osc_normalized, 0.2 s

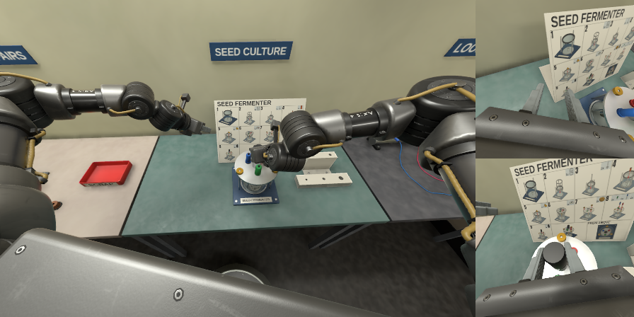R 549 22 246, 69 35 -64, 45 -89 -1, 37. L 631 270 245, 66 -25 -71, -35 -94 0, 43. Base. Camera 126 15 686, 63 13 -76, 20 -98 0

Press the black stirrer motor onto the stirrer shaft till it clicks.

[-0.002, -0.001, -0.040, 0.000, 0.000, 0.000, 1.00, 0.000, 0.000, 0.000, 0.000, 0.000, 0.000, 0.23, 0.000, 0.000, 0.000]
